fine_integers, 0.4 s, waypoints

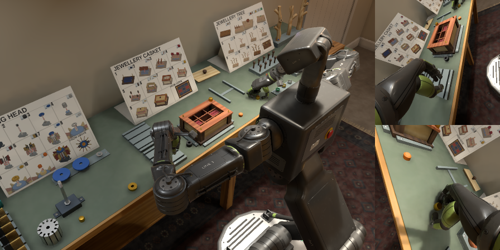R 451 -363 -2, 1 -1 -100, 77 64 1, 23, tips 17 20 107, 17 74 108, 6 43 74, -10 40 66, -21 39 59. L 370 278 125, -1 -1 -100, -64 77 0, 13, tips 15 -33 124, 23 -61 125, 6 -61 126, -9 -40 66, -21 -39 59. Base. Camera -391 886 1125, 56 -50 -67, -67 -74 -1
45074,-36326,-164,13339,28276,-7,2328,1675,2003,10690,1697,7353,10802,648,4309,7401,-1008,4011,6620,-2115,3877,5920,37034,27759,12483,10718,-29421,85,1344,1476,-3253,12399,2330,-6107,12519,599,-6086,12577,-941,-4027,6582,-2117,-3949,5917,0,0,0

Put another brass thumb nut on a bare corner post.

45070,-36348,-163,13342,28272,-14,432,1775,3303,10690,1797,6153,10802,649,4335,7362,-1013,4025,6585,-2083,3867,5913,37043,27747,12492,10721,-29421,96,1341,1467,-3202,12418,2384,-6161,12573,596,-6071,12571,-942,-4028,6591,-2099,-3950,5924,-2,9,2
